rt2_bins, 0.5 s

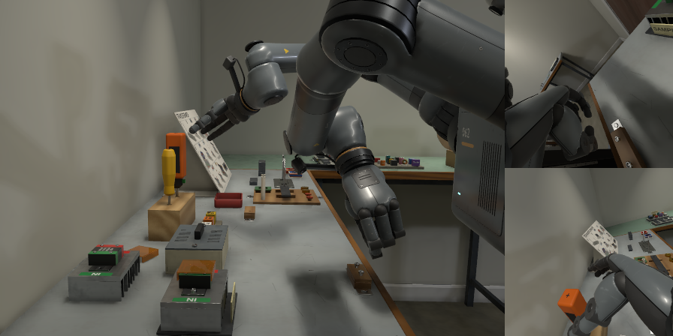R 665 -299 1090, 82 4 -57, 5 -100 0, 96, tips 17 -13 122, 29 106 123, 6 108 124, -18 107 121. L 293 56 920, -28 -5 -96, 19 -98 -1, 6, tips 17 -30 108, 25 -62 109, 6 -44 75, -13 -40 66. Base. Camera 413 770 1160, 11 -98 -15, -99 -11 1

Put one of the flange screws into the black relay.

0 128 128 128 128 128 128 0 128 128 128 128 128 128 128 128 128 128 128 128 140 108 99 128 128 128 239 128 128 128 128 128 128 128 128 128 128 128 128 128 128 128
